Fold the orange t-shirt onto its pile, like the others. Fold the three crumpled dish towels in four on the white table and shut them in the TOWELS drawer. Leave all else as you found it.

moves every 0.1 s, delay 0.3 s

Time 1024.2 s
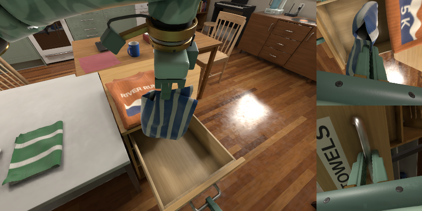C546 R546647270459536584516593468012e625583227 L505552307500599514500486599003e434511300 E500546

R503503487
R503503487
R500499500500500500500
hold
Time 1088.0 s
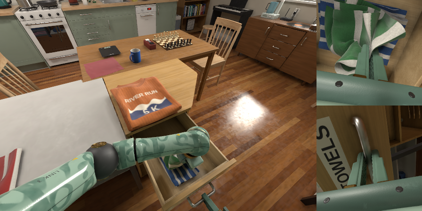C546 R547663276459536584517593468012e619591231 L530650306498600506545506411004e461588286 E500546

L500511498494500497500
L500506499
hold
hold
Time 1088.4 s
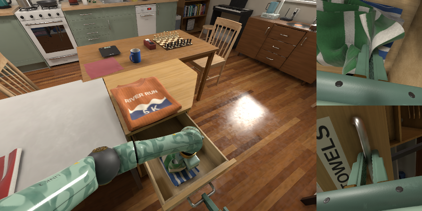C546 R547663276459536584517593468012e619591231 L531658304504600492545491411004e462591283 E500546

hold
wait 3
L498495503
L497489506499500499500
L495484510
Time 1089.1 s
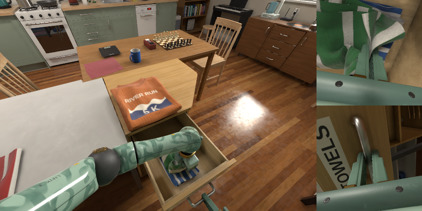C546 R547663276459536584517593468012e619591231 L531659304505599491544490411004e462591283 E500546

L493481512498500499500
L493479513
L493478513498499500500
L493479513498499500500
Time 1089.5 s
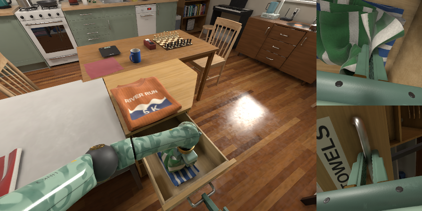C546 R547663276459536584517593468012e619591231 L530654307506599490544488411004e460590285 E500546

L493479514498500499500
L492479513497500499500
L492478513497500499500
L493479514498500499500
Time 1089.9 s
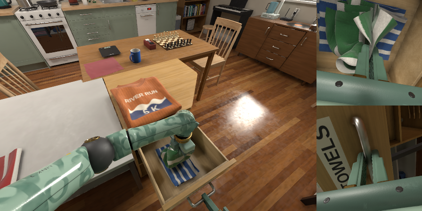C546 R547663276459536584517593468012e619591231 L527646313506599487545486412004e458586289 E500546

L493479513498500499500
L493478513498500499500
L493478513498500499500
L493478513
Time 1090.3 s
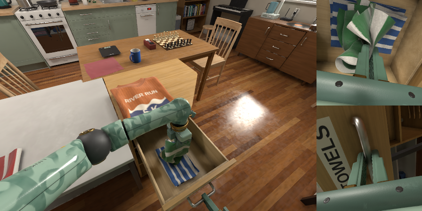C546 R547663276459536584517593468012e619591231 L524637319508598484544482412004e456582293 E500546

L493478512
L493478511
L494478511
L494477511
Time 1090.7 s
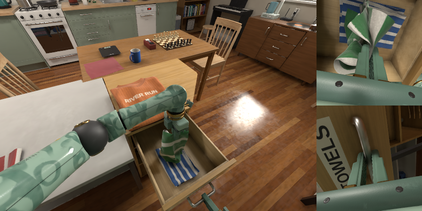C546 R547663276459536584517593468012e619591231 L521628324509598482544480413004e454577296 E500546

L494476511
L494477511
L494478510
L495482508
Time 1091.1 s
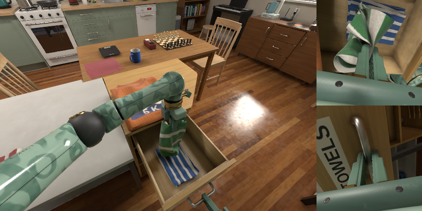C546 R547663276459536584517593468012e619591231 L518618329509598482544480413004e453571299 E500546

L497487506
L498493503
hold
hold
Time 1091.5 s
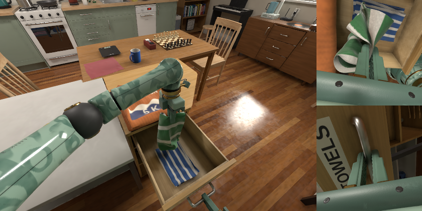C546 R547663276459536584517593468012e619591231 L516610333509598482544480413004e452565302 E500546

hold
hold
hold
hold
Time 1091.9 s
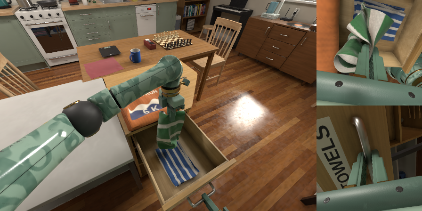C546 R547663276459536584517593468012e619591231 L516609334509598482544480413004e452564302 E500546

hold
hold
hold
hold
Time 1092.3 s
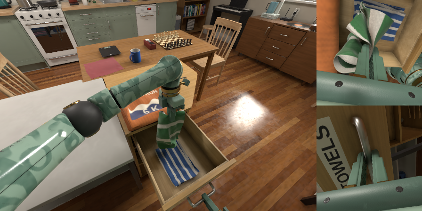C546 R547663276459536584517593468012e619591231 L516609334509598482544480413004e452564302 E500546

hold
hold
hold
hold
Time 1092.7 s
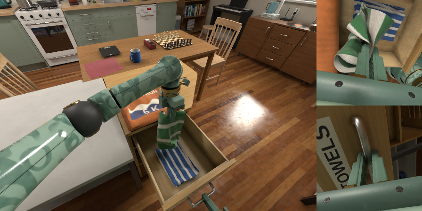C546 R547663276459536584517593468012e619591231 L516609334509598482544480413004e452564302 E500546

hold
hold
hold
L502499496501500500500
